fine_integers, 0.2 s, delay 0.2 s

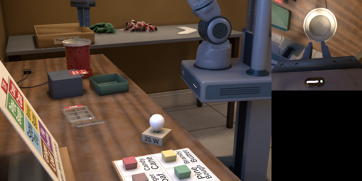R 605 -95 227, -1 0 -100, 69 -73 -1, 26. Camera 530 1412 421, -9 -94 -32, -99 10 -2
60492,-9462,22679,-29130,-11608,167,2573

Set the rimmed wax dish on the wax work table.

63831,-13756,22601,-31264,-2333,46,2573
